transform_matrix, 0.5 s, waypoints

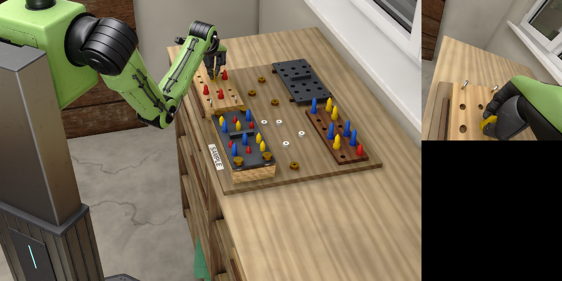R 613 -106 89, 0 0 -100, 99 15 0, 7, tips 14 34 125, 24 55 126, 6 57 126, -10 41 60. Base. Camera -805 -963 1060, 68 42 -60, 50 -86 -4
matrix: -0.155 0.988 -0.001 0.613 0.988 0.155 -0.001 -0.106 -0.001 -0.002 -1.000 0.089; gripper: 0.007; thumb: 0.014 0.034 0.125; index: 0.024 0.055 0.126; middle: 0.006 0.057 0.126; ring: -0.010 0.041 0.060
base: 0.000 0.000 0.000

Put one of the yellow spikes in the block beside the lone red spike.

matrix: -0.154 0.988 -0.002 0.613 0.988 0.154 -0.002 -0.106 -0.002 -0.002 -1.000 0.088; gripper: 0.024; thumb: 0.014 0.026 0.125; index: 0.024 0.065 0.126; middle: 0.006 0.066 0.126; ring: -0.010 0.041 0.062
